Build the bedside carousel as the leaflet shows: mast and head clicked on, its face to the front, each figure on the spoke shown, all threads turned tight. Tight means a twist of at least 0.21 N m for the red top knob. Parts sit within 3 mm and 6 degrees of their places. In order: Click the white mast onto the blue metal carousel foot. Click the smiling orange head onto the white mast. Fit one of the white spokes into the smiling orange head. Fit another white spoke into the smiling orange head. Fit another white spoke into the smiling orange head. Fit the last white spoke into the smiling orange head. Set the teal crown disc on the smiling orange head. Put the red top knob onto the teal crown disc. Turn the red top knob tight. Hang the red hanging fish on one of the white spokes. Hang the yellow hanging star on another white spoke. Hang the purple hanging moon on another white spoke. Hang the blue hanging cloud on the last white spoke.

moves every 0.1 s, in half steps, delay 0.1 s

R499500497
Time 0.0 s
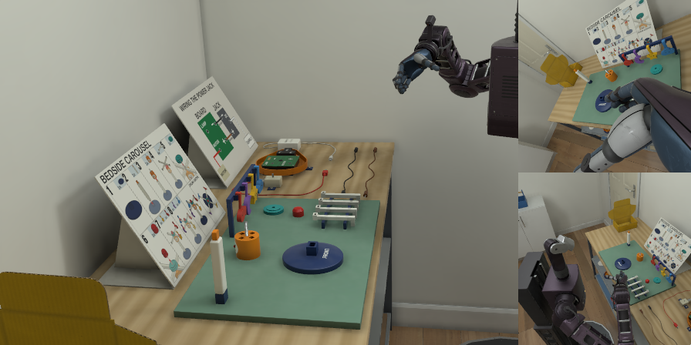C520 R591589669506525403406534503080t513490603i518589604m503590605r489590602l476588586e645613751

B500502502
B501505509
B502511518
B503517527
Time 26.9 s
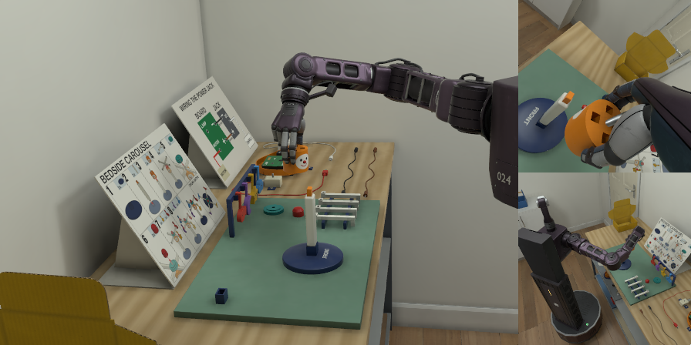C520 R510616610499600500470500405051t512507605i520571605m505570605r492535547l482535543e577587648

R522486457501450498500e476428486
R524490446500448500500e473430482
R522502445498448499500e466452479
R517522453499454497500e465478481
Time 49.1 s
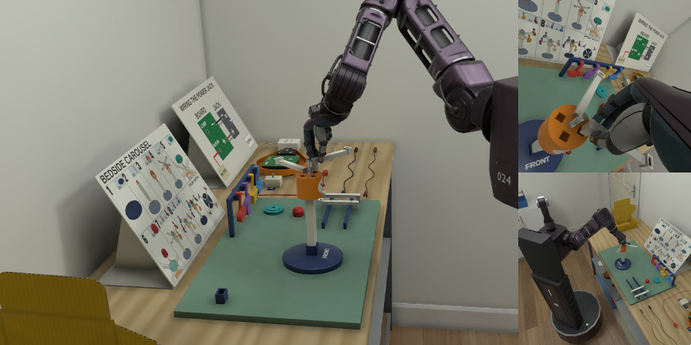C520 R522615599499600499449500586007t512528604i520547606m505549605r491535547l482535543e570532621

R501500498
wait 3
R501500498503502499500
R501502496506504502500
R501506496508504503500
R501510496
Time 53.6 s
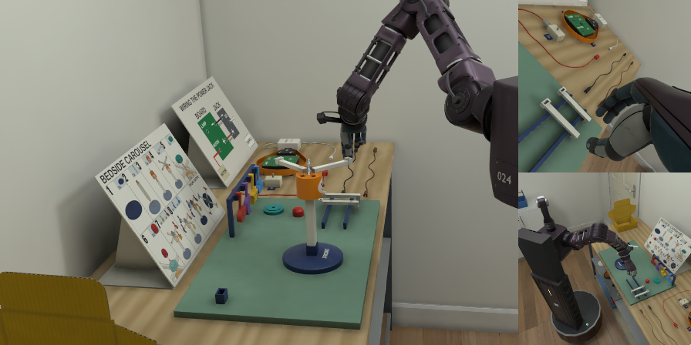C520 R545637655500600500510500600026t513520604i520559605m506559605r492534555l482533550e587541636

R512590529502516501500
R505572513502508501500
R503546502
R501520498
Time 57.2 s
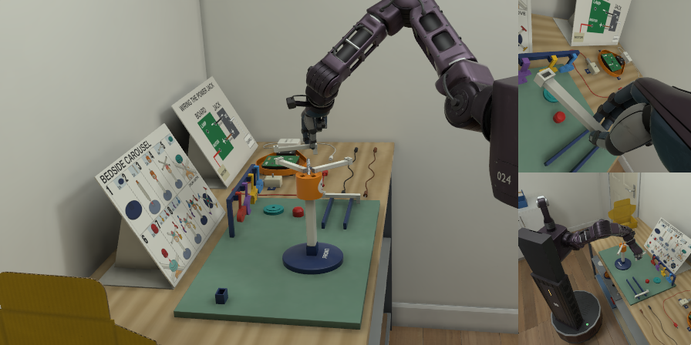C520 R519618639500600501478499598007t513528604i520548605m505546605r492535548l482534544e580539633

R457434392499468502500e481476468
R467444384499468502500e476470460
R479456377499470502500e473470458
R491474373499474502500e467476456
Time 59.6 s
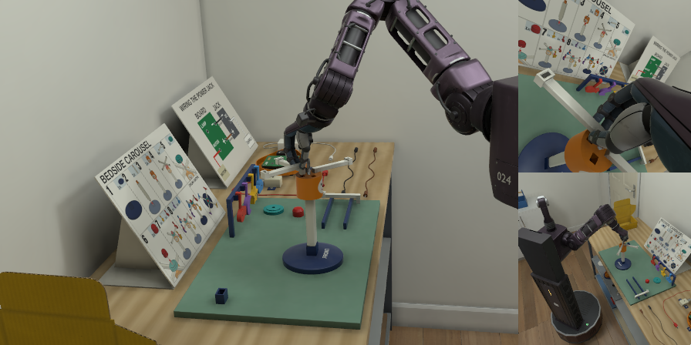C520 R511615592498600502437497578007t513528605i520548605m505546605r492536547l482535543e562532615

R501502498502498501500
R501506498502498501500
R501508498
R502508497
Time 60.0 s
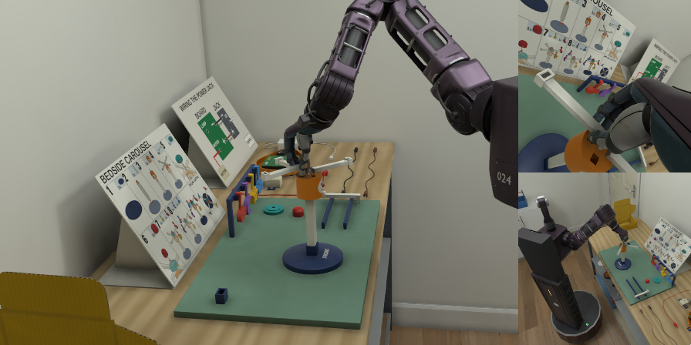C520 R511616592497600503436496577007t513528605i520548605m505546605r492536547l482535543e561532615

R502510497
R501510498
R501510498
R501510498
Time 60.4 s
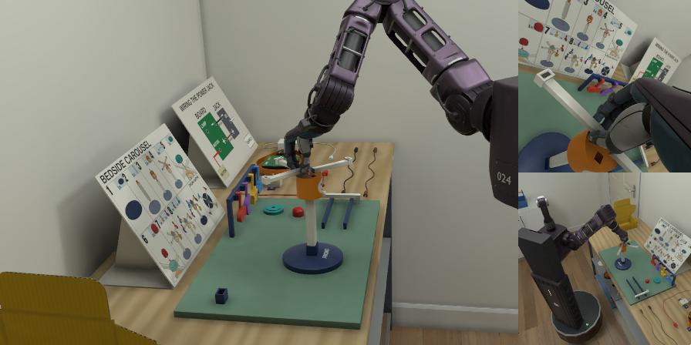C520 R511618592497600503436496577007t513528605i520548605m505546605r492536547l482535543e560533615

R501508498
R501504498
R501502498t499515495
hold
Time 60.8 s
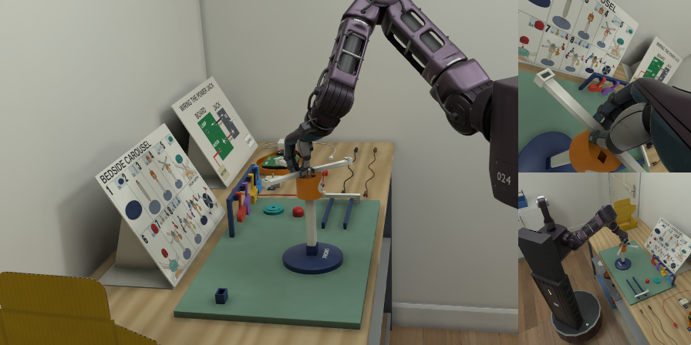C520 R511620592497600503436496577007t513528605i520548605m505546605r492536547l482535543e559534615

hold
hold
R501500498t500508498i499497499m500496498
Rt501500500i500500501m500499500
Rt500498500i500502500m500502500
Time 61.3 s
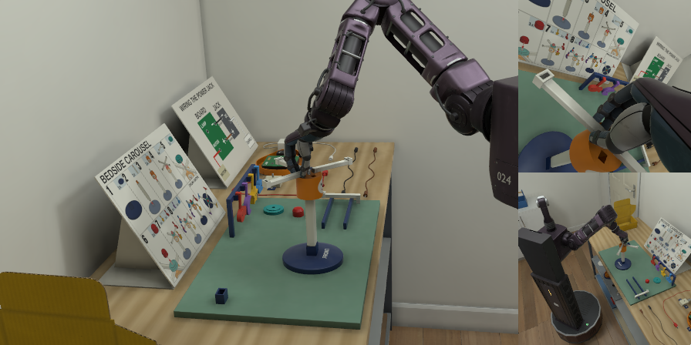C520 R511620592497600503436496577008t513527605i520548605m505547606r492536547l482535543e558534615

R501500498t500496500i500504500m500504500
Rt499491499i500510499m500512499r500500501l500499501
Ri500508499r500499504l501497503
Ri500505500m500507500r500499503l500499503
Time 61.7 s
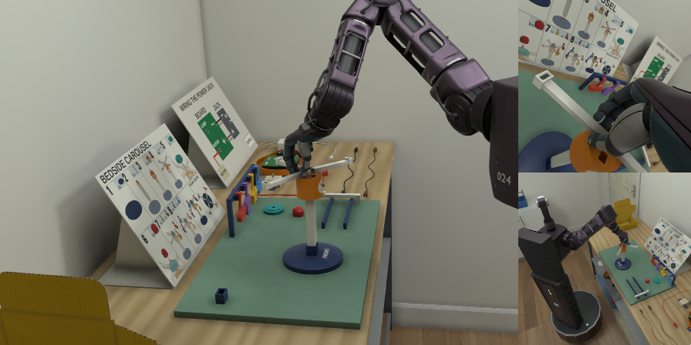C520 R511620592497600503436496577017t513523605i520554605m506552605r492536547l482535543e558534615

Rt501500500m500502500r500499505l500499503
R502488497t500502500l500501503
R502468497r500499504
R505448503500502500500l500500502e539474502
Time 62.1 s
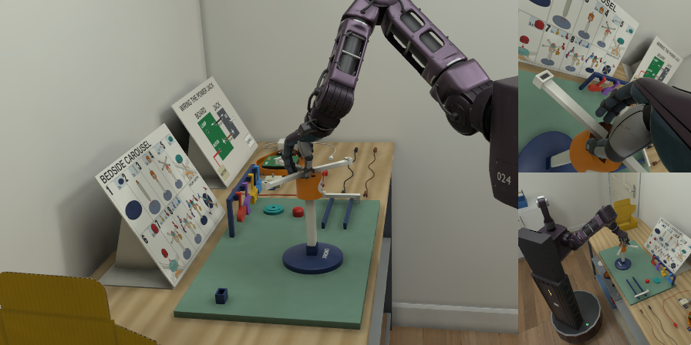C520 R511619592498600503436496577028t513519604i520559605m506559605r492534553l482533547e559534615

R512434515500506500500
R524438540500512500500l500499502
R539454572500518500500
R548478597500524500500
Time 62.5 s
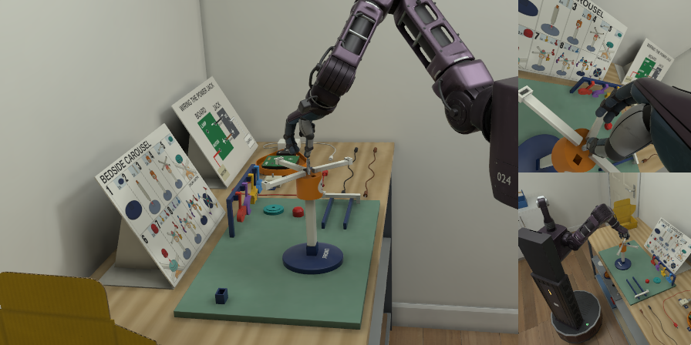C520 R513607596497600503439496579027t512520604i520559605m506559605r492534555l482533549e570528617

R553500611500528500500e579506544
R554520616499530497500e570510535
R553532615499534497500
R551542611501536498500
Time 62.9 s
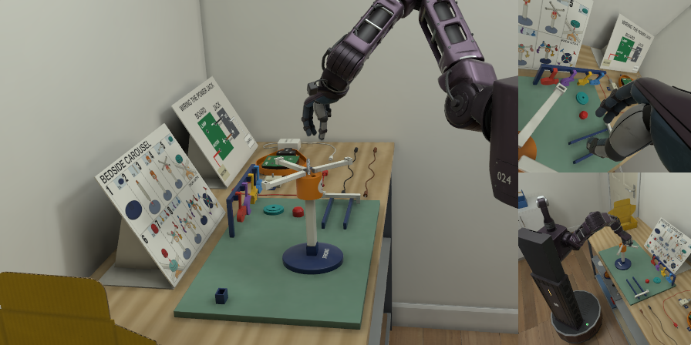C520 R523606615498600502453497588027t512520604i520559605m506559605r492534555l482533550e587530626

R551550611501536498500
R550556608501536498500
R548562604501536498500
R547568602503536499500
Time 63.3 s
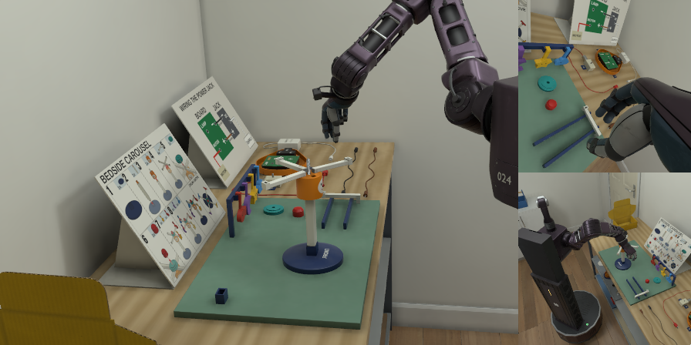C520 R535616641500600501479499598027t512520604i520559605m506559605r492534555l482533550e594534631

R545574598502536501500
R543582594500532500500
R540590587501530498500
R534596576501526498500
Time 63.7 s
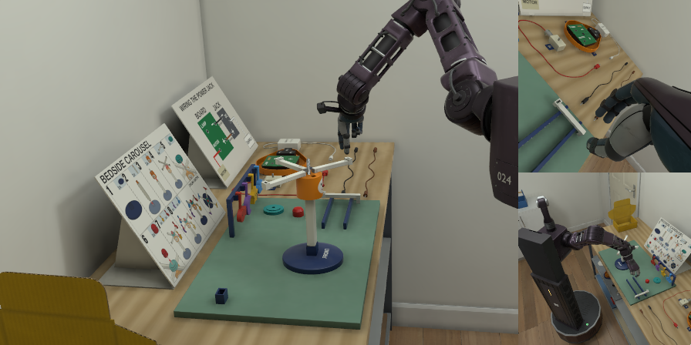C520 R545632661499600499504501600027t512520604i520559605m506559605r492534555l482533550e594541637

R526600558503522499500
R518592538503516499500
R508574517503510499500
R502548504
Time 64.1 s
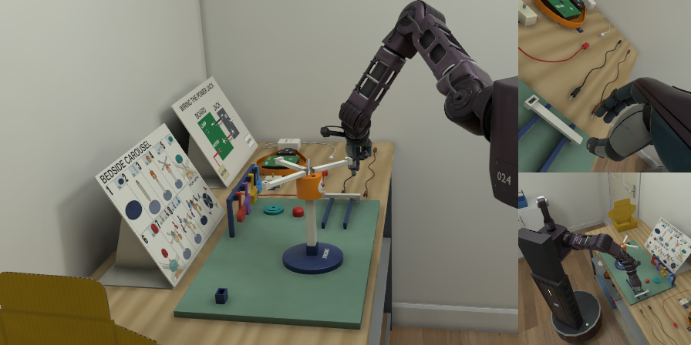C520 R550652674500600499519501598027t512520604i520559605m506559605r492534555l482533550e586554643

R501522498
hold
R499498497500500500500
R499498497
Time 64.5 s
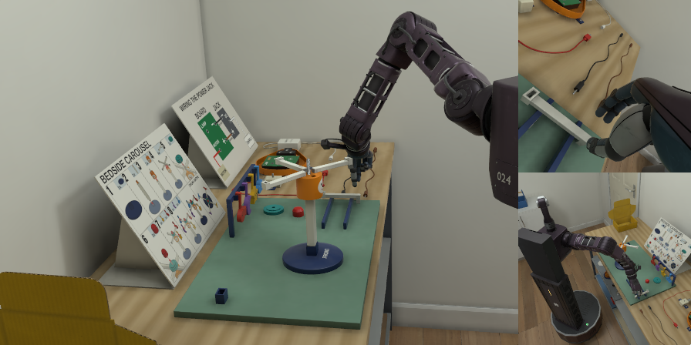C520 R551658675500600500521500598027t512520604i520559605m506559605r492534555l482533550e583558645

hold
R499504497
R499522497
R499542497t500504500i500495500m500495500
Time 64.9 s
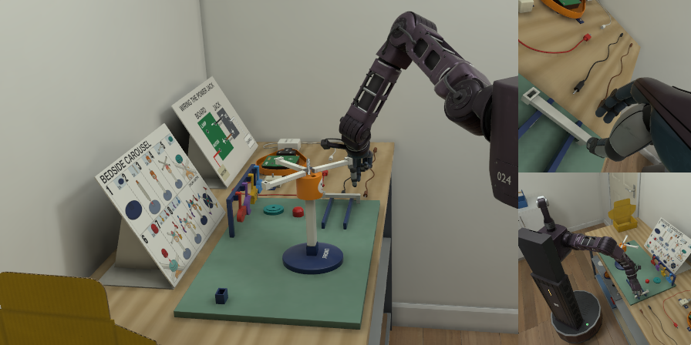C520 R551658675500600500521500598027t512520604i520559605m506559605r492534555l482533550e583559645

R498546499
R499538497t500504500i500494500m500495500
R499522497t500504500i500494500m500495500
Ri500494500m500495500
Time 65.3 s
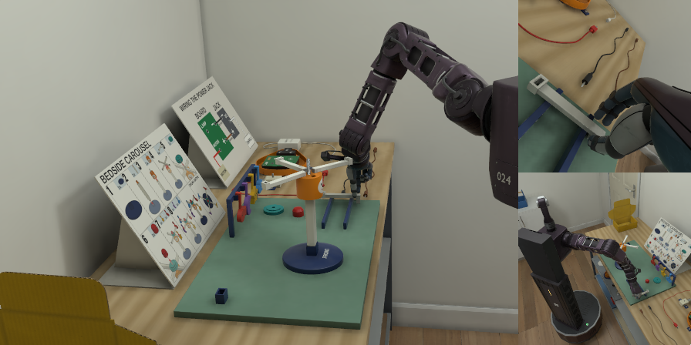C520 R551667675500600500521500598018t512523604i520554606m506554605r492534555l482533550e579565646

Rt500503500i500494500m500495500
Rt500504500i500494499m500495500
Rt500500501m500495500
Rt500501499i499498499m500499499
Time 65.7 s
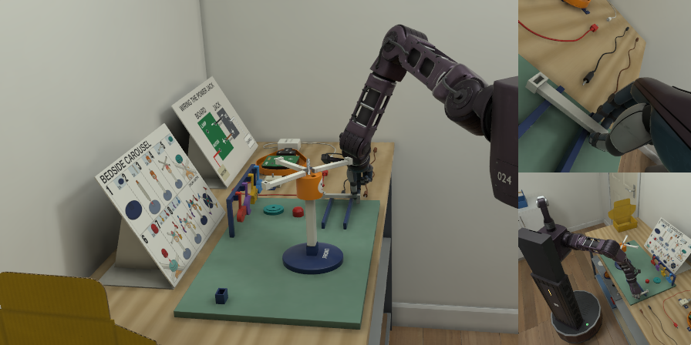C520 R551668675500600500521500598010t512526605i521548606m506549605r492534555l482533550e578565646

Rt501508497i499496498m499498498r500500499l500500499
Rt502515495i498494498m499496497r500500498l501500498
Rt502516495i498493498m499494497r500500497
R501488496i498492497l501500498
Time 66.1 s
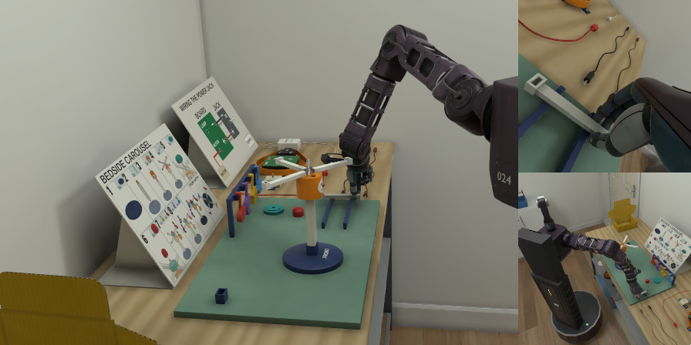C520 R551668675500600500521500598008t512527604i520547605m505548605r492534554l482533549e578566646

R502468497r500500498l501500498
R501446496500494500500r500500498l500500498
R496428488500484500500r500500498l500500498
R491410474500470500500
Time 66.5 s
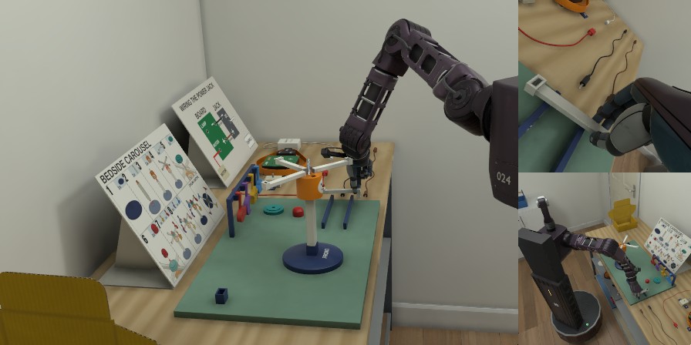C520 R551662675500600500520500598007t512527604i520547605m505548605r492533551l483533547e581561645

R486394459500456500500r499500498l500500498
R482384444500444500500
R478386432500436500500
R479404435500438500500r500501499l500501499
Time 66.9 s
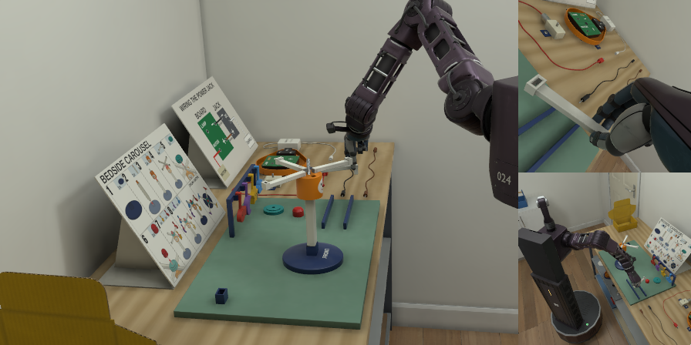C520 R548642668500600500491500600007t512527604i520547605m505547605r492533549l482533545e592545639

R484434448500454500500
R485454461497464501500
R486464467497470501500e550502500
R486464467500470500500t501514495r500501499l500501499e592558538
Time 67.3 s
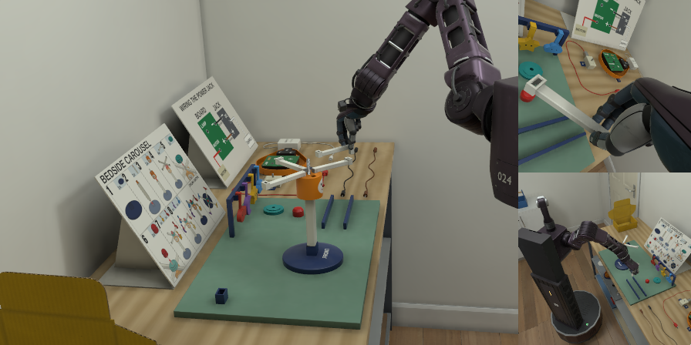C520 R545627657500600501459499591007t512527604i520547605m505547605r492534548l482534544e601533631

R488458461500466500500e606600557
R482442440500448500500e594614551
R472426416498428499500e563602540
R465424402500420500500e523592534
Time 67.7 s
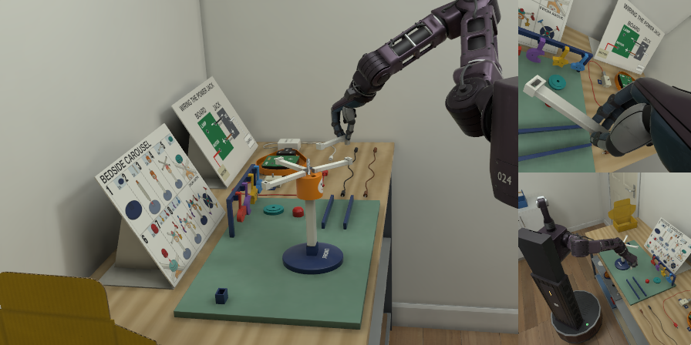C520 R541617648500600500434499575007t512527604i520547605m505548605r492535547l482535543e620549639

R462428395500418500500r500501499e486570532
R459438388500416500500e456540526
R458448383500418500500e435518521
R457464374498422499500e416508518
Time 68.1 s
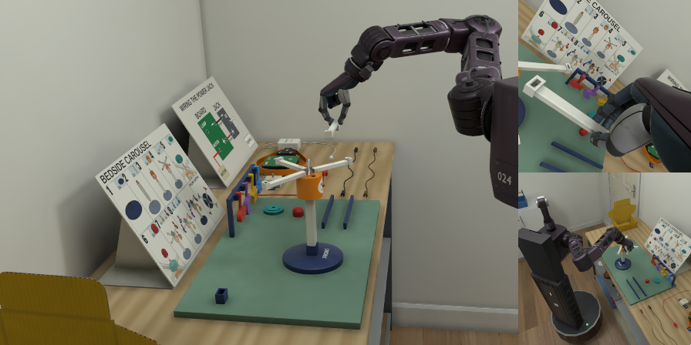C520 R535603630499600501406499533007t511527604i520546605m505548605r492535547l482535543e619563645

R454480371498426499500e403500512
R454508378498434499500
R459532388497442501500
R470548415497456501500
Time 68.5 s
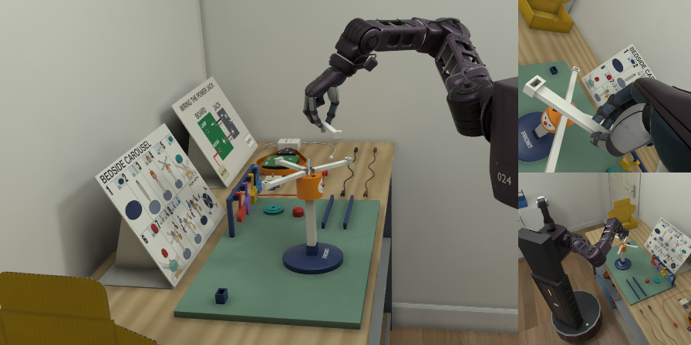C520 R525597603500600501403500474007t511527604i520546605m505548605r492536547l482535543e601564648

R482554444498470499500
R491552470498480499500
R495548482500486500500
R498540492499492502500
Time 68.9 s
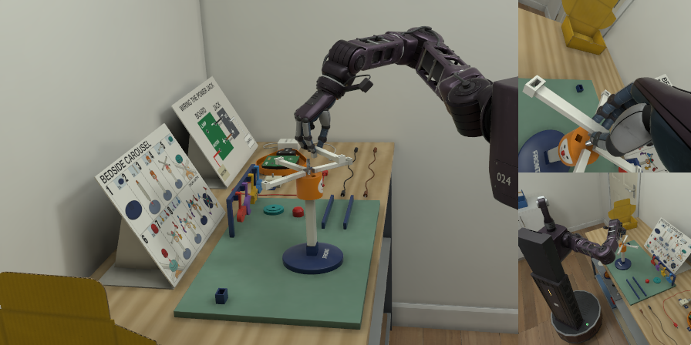C520 R520607591500600500413500451007t511527604i520546605m505548605r492536547l482535543e589568648

R499534494
R499520497
hold
hold
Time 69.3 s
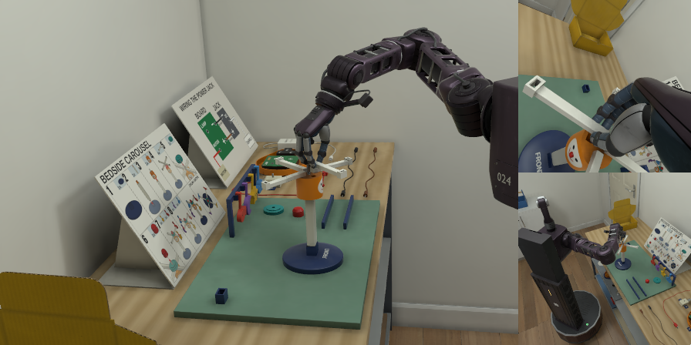C520 R520614590499600499415499448007t511527604i520546605m505548605r492536547l482535543e588568649

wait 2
R501500498
R501502498497502501500
R499502497
R499502497497502501500
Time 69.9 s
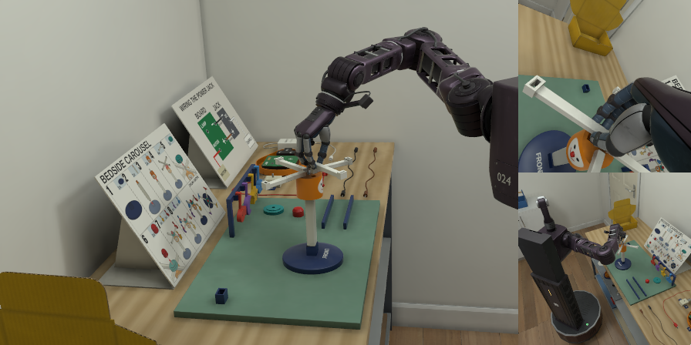C520 R520615590499600498414498449007t511527604i520546605m505548605r492536547l482535543e588568649

R499502497497502501500
R501502498497502501500
R501502498497502501500
R499504497
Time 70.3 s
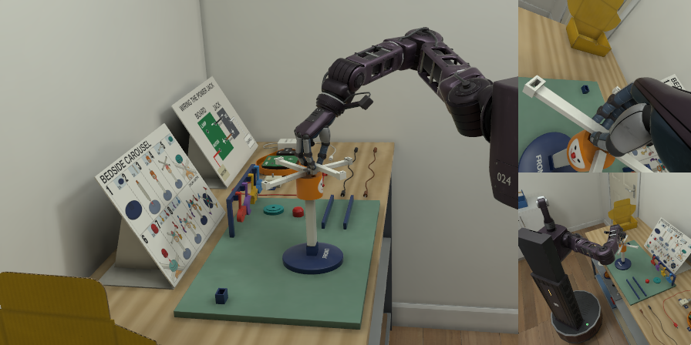C520 R520615590498600496413497450007t511527604i520546605m505548605r492536547l482535543e589568649

R499508497
R499510497
R499510497
R501512498
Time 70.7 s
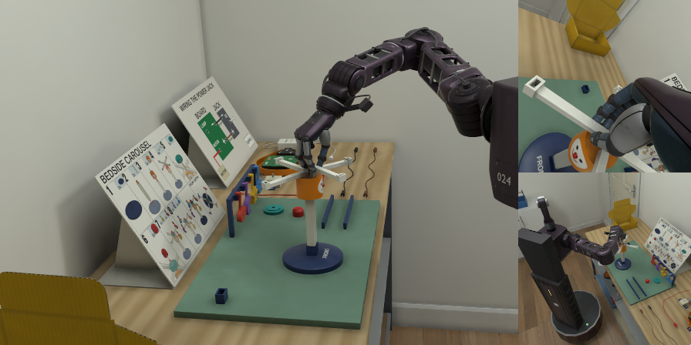C520 R519617590498600496413496450007t512527604i520546605m505548605r492536547l482535543e589568649

R501514498
R499510497
R499510497
R501508498
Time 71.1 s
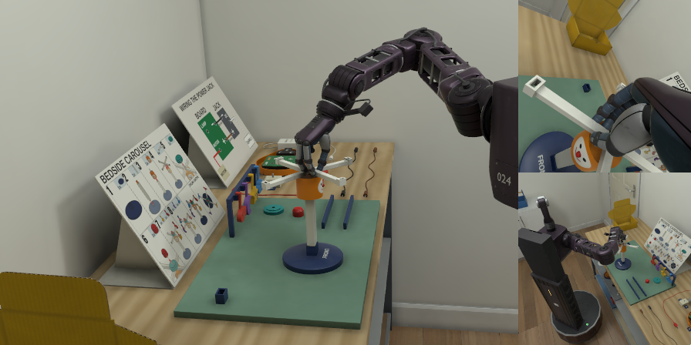C520 R519619590498600496413497450007t511527604i520546605m505548605r492536547l482535543e589569649

hold
hold
Rt503514496
Rt501507498i499496499m500497499
R499502497t500499500i500501500m500501500
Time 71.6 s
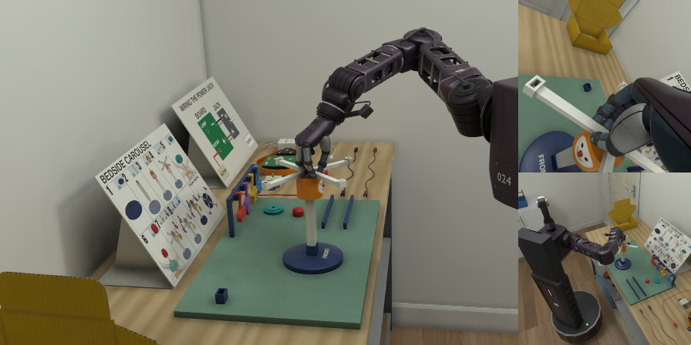C520 R519620590498600496413496450007t512527604i520547605m505548605r492536547l482535543e589569649

Rt500498500i500502500m500502500
Rt500496500i500504500m500504500
Rt500492500i501511500m500509500r500500501l500499502
Rt501491500i500510499r500499503l500499503
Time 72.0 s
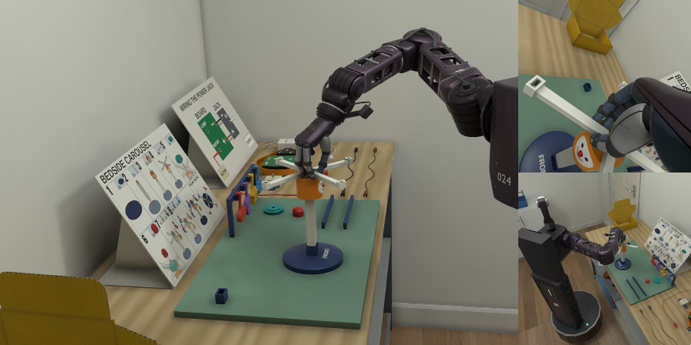C520 R519620590498600496413496450012t512525604i520549606m505550605r492536547l482535543e589569649

Rt501491500i500506499r500498506l501498503
Ri499502500l501499504
R501488498i500504500m501504500l500500503
R501470498t500500501r500500502l500500503
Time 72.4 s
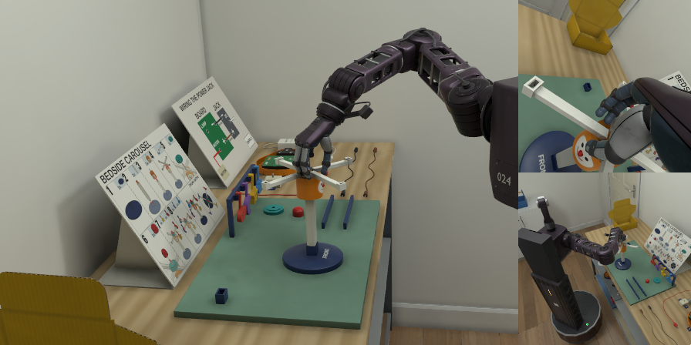C520 R519620590498600496413497450030t512516604i520559605m505558605r492534552l482533547e589569649

R506450506499506502500t500498500i500506500m500507500r500500502
R509438518500514500500t500498500m500505500
R516440547500524500500t500494500i500507500m500507500r500500502l500500501
R521456579501534498500e577486501
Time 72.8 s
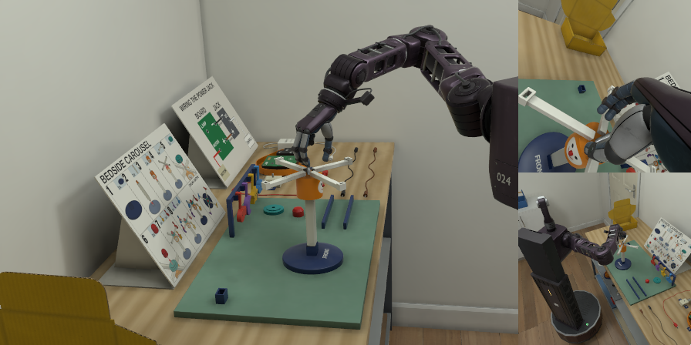C520 R520611592498600496411496454038t512514604i520564605m505565605r492534554l482533549e593567649

R521480605503544499500t500493500i500507500m500507500e584488496
R513504617501552498500e575488493
R502524619501558498500t500493500i500507500m500507500e554488491
R490538619503562499500e526490493
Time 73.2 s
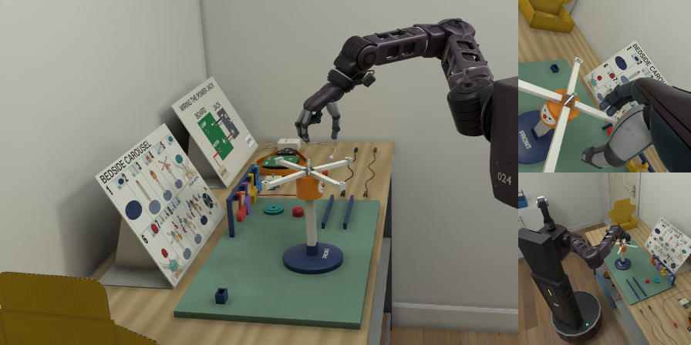C520 R525606612497600497402497483053t512507604i520572605m505572605r492534556l482533550e609564648

R479548614504566498500t500493500i500507500m500507500e498494499
R468556609502568497500e471502504
R458564602502568497500m500503500e446514509
R448570595503570499500
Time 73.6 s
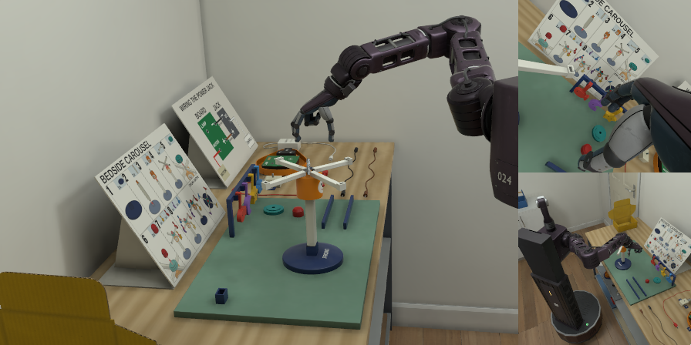C520 R522615637498600498404499528068t512499604i520580605m505580605r492534556l482533550e610563647

R444576587503568499500
R438580581503566499500
R435584572504562498500
R432590562504560498500
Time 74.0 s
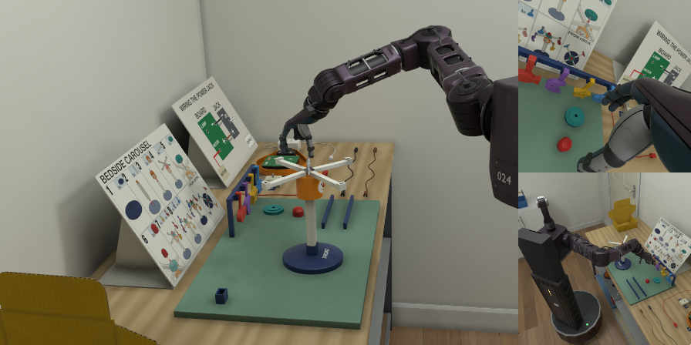C520 R511631656499600499428500570070t512498604i520581605m505581605r492534556l482533550e594569649

R436590549503552499500
R445588535502542501500
R460578524503530499500
R475564512503520499500
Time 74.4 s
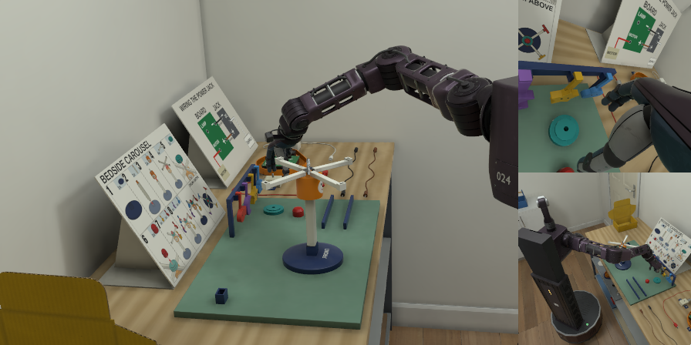C520 R498649668500600499459501591070t512498604i520581605m505581605r492534556l482533550e572579646

R486552503502512501500
R494546498502508501500
R497534498
R501518498
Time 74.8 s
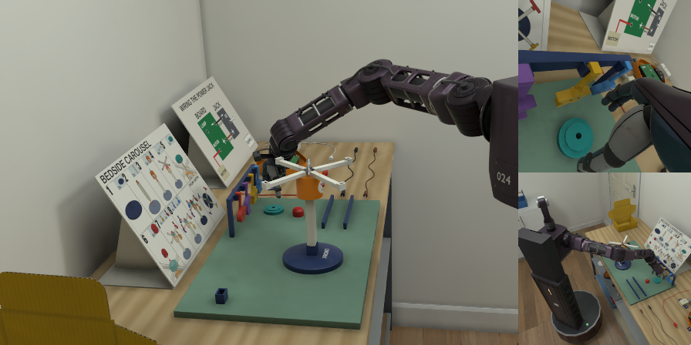C520 R495661670500600500469500595070t512498604i520581605m505581605r492534556l482533550e563585642

R501504498
hold
hold
R501522496
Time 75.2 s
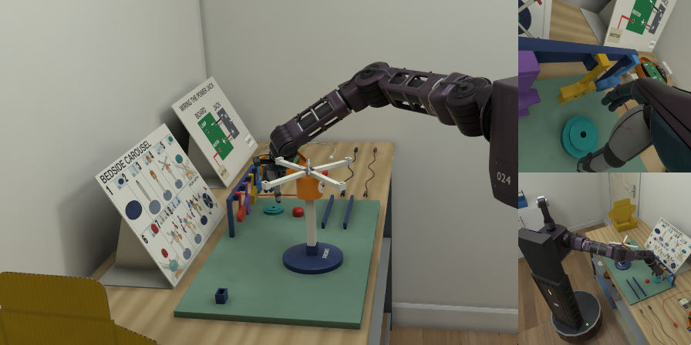C520 R495663670500600500470500595070t512498604i520581605m505581605r492534556l482533550e562586642

R499544494t500506500i500494500m500495500
R498550496
R499540497t500506500i500494500m500495500
R502522497t500506500i500494500m500495500
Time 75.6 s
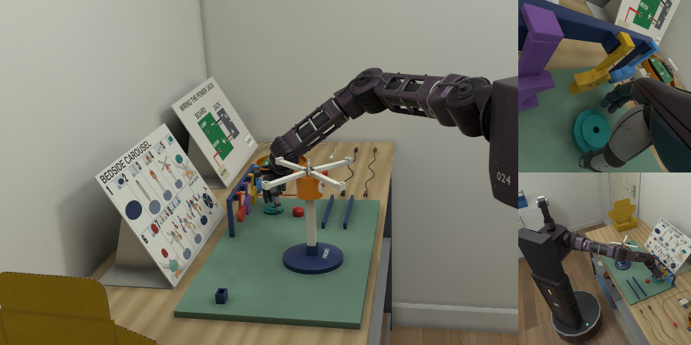C520 R494671670500600500470500595060t512503604i520575605m505576605r492534556l482533550e559589640

Rt500506500i500494500m500495500
Rt500505500i500494500m500495500
Rt500505500i500494500
Rt501500500i500500501m500495500
Ri500501500m500495500
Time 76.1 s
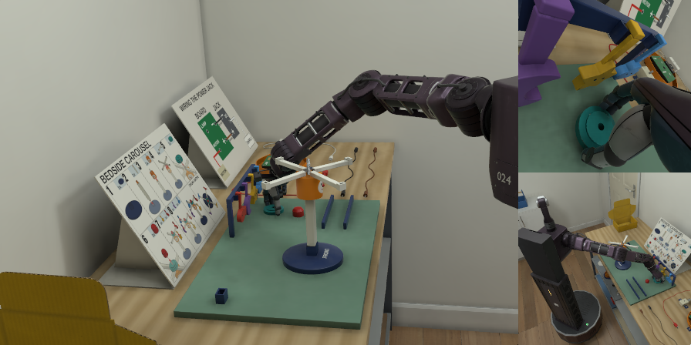C520 R495673670500600501470499595051t512507604i520569605m506573605r492534556l482533550e558590639

Rm500495500
R501502498t500501500m499500500
Rt500508500i499497500m500498500r500500499
Rt500514500i499494500m500495500r500500497l501500498
Rt501517498i499492499m500493499
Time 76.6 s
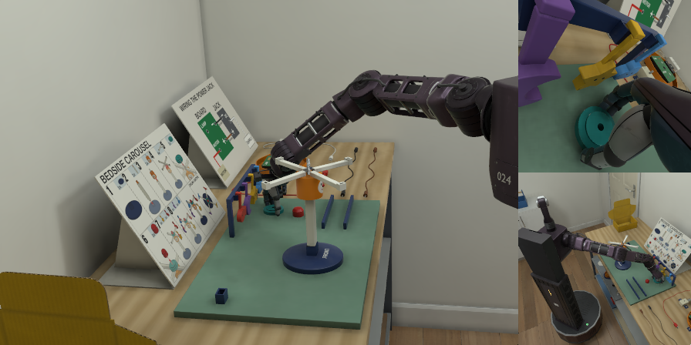C520 R495673670500600500470499595051t513507604i520570605m505571605r492534556l482533550e558590639

R502490497m500492499r500500497l501500498
R506470494500496500500t500516498i500492499m500491498l500500498
R519448486500490500500i500491500r500500498l500500498
R538430475500482500500m500492499r500500498l500500498
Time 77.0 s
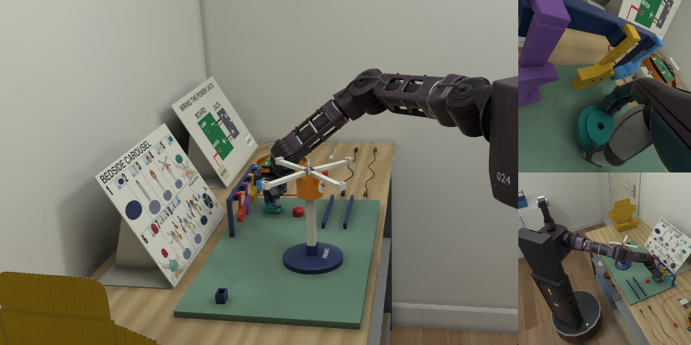C520 R495671670500600500469500595047t513509604i520569605m505570605r492534552l483533547e560589640

R553418461500472500500e581444537
R562406448498460499500t501516498r500500498l500501498e599440535
R565400435498452499500
R564396427497444501500
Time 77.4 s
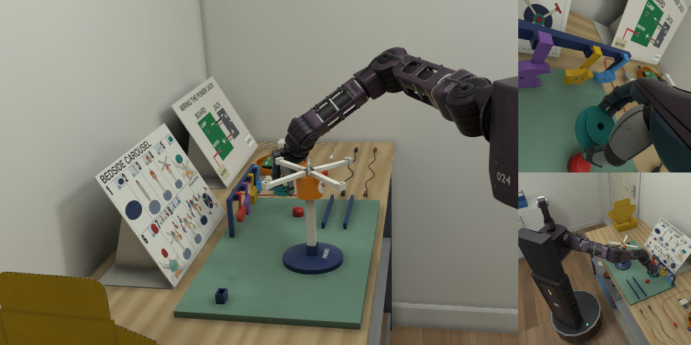C520 R504654662500600500451500587047t512509604i521569606m505569605r492534550l482533545e576577647

R556398420498440499500r499501499l500501499
R550400415498436499500
R543402411498434499500
R536404406498434499500r500501499l500501499
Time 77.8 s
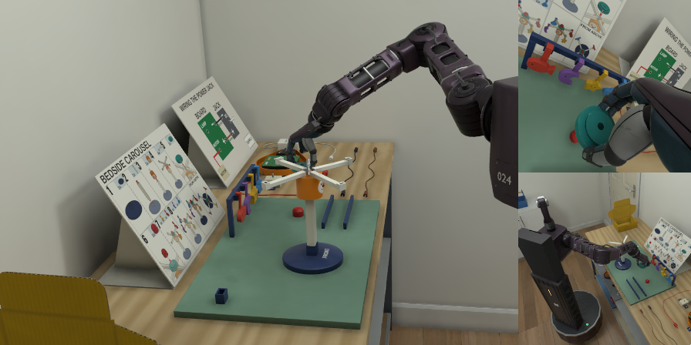C520 R516633647500600500420500560047t512509604i521569606m505569605r491534548l482535544e596564648

R528406401498434499500e549462485
R518408394498436499500e532474488
R507414389497438498500e506486494
R497420382497440498500
